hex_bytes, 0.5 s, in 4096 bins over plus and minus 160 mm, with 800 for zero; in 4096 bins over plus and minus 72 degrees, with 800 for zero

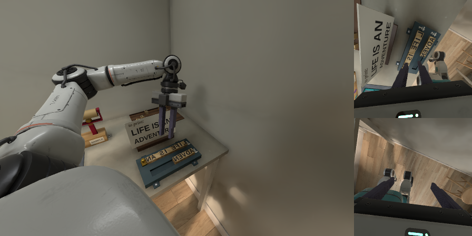R 272 227 -76, 0 100 0, 70 0 -71, 128. L -44 323 368, -9 94 -32, 88 -8 -47, 33. Base. Head 45 34. Camera 453, 0 56 83, 100 0 0

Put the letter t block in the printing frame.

80080080080080080000092637346A6F58F33C3BE0800800800800800
